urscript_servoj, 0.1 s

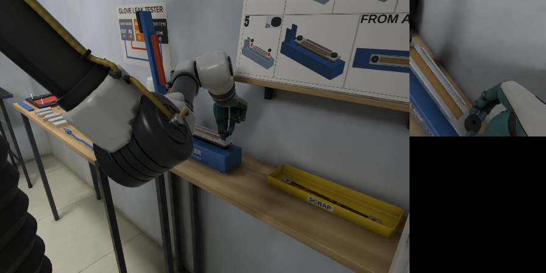R joints 7 34 91 21 -63 22, 480 -467 112, 0 0 -100, 94 -33 0, 21, tips 15 28 124, 24 64 126, 6 63 124, -10 43 56, -22 42 51. Torso joints 454. Base. Camera -237 -477 424, 91 9 -41, 8 -100 -3
servoj([0.1203, 0.5996, 1.5853, 0.3643, -1.0926, 0.3880])
rq_move(200)
set_thumb([0.015, 0.028, 0.124])
set_index([0.024, 0.064, 0.126])
set_middle([0.006, 0.063, 0.124])
set_ring([-0.010, 0.043, 0.056])
set_little([-0.022, 0.042, 0.051])
set_torso([0.454])
set_base([0.000, 0.000, 0.0000])

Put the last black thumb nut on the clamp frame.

servoj([0.1174, 0.5886, 1.5721, 0.3547, -1.0774, 0.3837])
rq_move(240)
set_thumb([0.017, 0.038, 0.122])
set_index([0.023, 0.055, 0.123])
set_middle([0.006, 0.061, 0.123])
set_ring([-0.011, 0.042, 0.056])
set_base([0.000, 0.000, 0.0002])
